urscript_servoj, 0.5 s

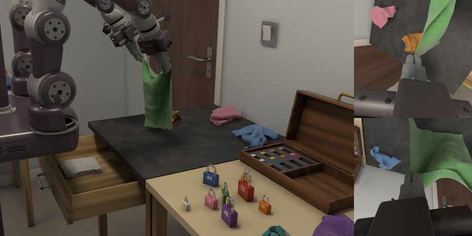R joints -10 0 -3 124 6 29 151, 441 -108 1110, 48 14 -86, -53 83 -16, 3. L joints -14 1 -7 128 -5 26 -65, 434 103 1110, 52 -9 -85, -85 -15 -50, 2. Torso joints 671. Base. Camera -138 -1276 1363, 45 84 -31, 88 -47 2
servoj([-0.1799, 0.0069, -0.0584, 2.1665, 0.1087, 0.5024, 2.6341]) # right
rq_move(247) # right
servoj([-0.2487, 0.0108, -0.1192, 2.2401, -0.0852, 0.4613, -1.1304]) # left
rq_move(250) # left
set_torso([0.671])
set_base([0.000, 0.000, 0.0000])

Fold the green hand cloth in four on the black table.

servoj([-0.0651, 0.0080, -0.0433, 2.1681, 0.4513, 0.5603, 2.5474]) # right
rq_move(243) # right
servoj([-0.2640, 0.0112, -0.1164, 2.2406, -0.1528, 0.4785, -1.1199]) # left
rq_move(245) # left
